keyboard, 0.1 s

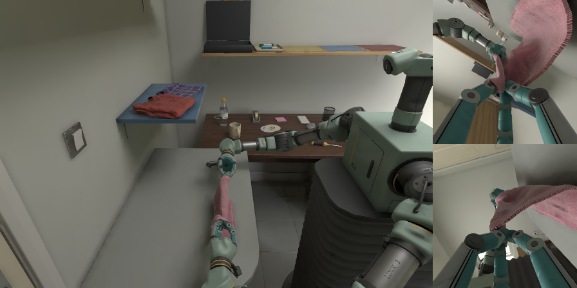R 26 643 866, -11 9 -99, 70 72 -1, 0, tips 0 0 145, -1 10 148, -12 -2 148. L 7 644 602, 4 9 100, -44 90 -6, 0, tips 0 7 148, 7 -7 149, -6 -2 149. Base. Camera 1543, -1 48 88, 100 2 0

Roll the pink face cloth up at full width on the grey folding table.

R> j1 z29 L> j1 z19
